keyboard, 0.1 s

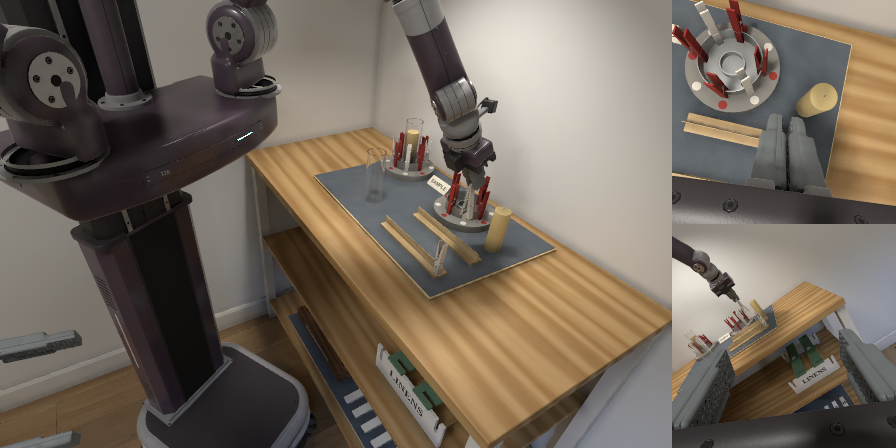R -280 390 244, 93 7 36, 31 38 -87, 94. L 308 404 746, 45 86 26, 51 0 -86, 6. Base. Camera 1408, 1 57 82, 100 -2 0

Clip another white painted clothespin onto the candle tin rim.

L> d9 r5 w12 q4 x6
